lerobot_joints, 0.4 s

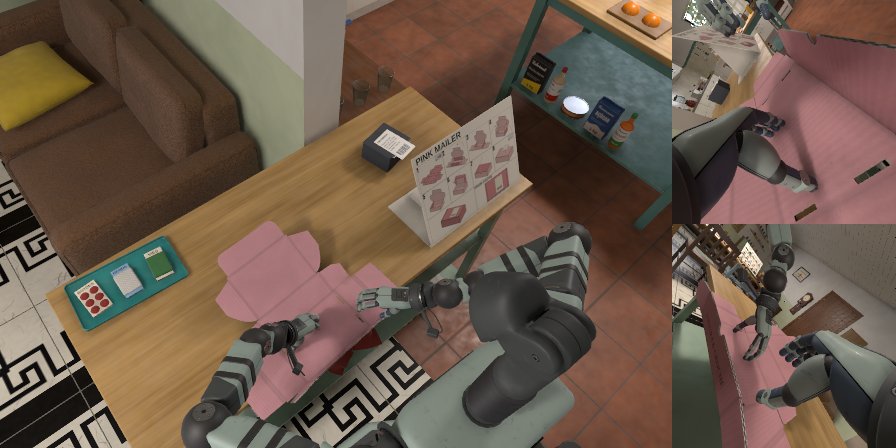R joints 62 67 68 131 -16 20 -124, 384 -92 935, 31 35 -88, 57 67 47, 56, tips 13 5 105, 18 72 105, 3 73 105, -10 74 102. L joints 72 37 75 92 30 -2 -118, 453 65 833, 1 -2 -100, -21 98 -2, 81, tips 12 7 104, 18 -86 105, 4 -88 104, -10 -87 102. Torso joints 816. Base. Camera 46 333 2120, 42 -36 -83, -59 -81 5
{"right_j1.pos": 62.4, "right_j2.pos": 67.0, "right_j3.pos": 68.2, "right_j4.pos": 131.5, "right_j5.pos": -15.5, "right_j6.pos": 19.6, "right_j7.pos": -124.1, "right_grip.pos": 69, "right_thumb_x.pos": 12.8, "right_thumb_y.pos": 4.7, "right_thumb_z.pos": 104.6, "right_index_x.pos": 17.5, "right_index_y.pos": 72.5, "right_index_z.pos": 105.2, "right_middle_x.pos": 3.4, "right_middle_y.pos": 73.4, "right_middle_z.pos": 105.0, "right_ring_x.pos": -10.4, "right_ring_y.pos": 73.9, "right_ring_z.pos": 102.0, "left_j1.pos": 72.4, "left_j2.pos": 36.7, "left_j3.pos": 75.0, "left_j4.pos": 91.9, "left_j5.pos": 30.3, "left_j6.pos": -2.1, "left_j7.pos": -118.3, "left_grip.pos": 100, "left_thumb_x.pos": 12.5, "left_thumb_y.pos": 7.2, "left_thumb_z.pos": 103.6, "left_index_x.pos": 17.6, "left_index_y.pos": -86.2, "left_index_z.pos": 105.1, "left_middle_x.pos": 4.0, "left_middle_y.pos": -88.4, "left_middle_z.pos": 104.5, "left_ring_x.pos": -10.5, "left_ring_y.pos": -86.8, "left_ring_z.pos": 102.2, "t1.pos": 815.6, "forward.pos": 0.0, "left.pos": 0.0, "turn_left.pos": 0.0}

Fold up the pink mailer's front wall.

{"right_j1.pos": 64.8, "right_j2.pos": 62.4, "right_j3.pos": 69.7, "right_j4.pos": 107.5, "right_j5.pos": -17.9, "right_j6.pos": -7.5, "right_j7.pos": -116.4, "right_grip.pos": 66, "right_thumb_x.pos": 12.3, "right_thumb_y.pos": 6.7, "right_thumb_z.pos": 104.7, "right_index_x.pos": 17.5, "right_index_y.pos": 72.4, "right_index_z.pos": 105.2, "right_middle_x.pos": 3.4, "right_middle_y.pos": 72.3, "right_middle_z.pos": 105.0, "right_ring_x.pos": -10.5, "right_ring_y.pos": 72.1, "right_ring_z.pos": 101.9, "left_j1.pos": 71.8, "left_j2.pos": 35.8, "left_j3.pos": 74.3, "left_j4.pos": 90.6, "left_j5.pos": 30.7, "left_j6.pos": -2.2, "left_j7.pos": -118.5, "left_grip.pos": 83, "left_thumb_x.pos": 13.0, "left_thumb_y.pos": 2.9, "left_thumb_z.pos": 104.3, "left_index_x.pos": 17.6, "left_index_y.pos": -85.7, "left_index_z.pos": 105.1, "left_middle_x.pos": 4.1, "left_middle_y.pos": -81.8, "left_middle_z.pos": 106.4, "left_ring_x.pos": -10.4, "left_ring_y.pos": -87.0, "left_ring_z.pos": 102.2, "t1.pos": 815.0, "forward.pos": -0.2, "left.pos": 0.0, "turn_left.pos": 0.0}
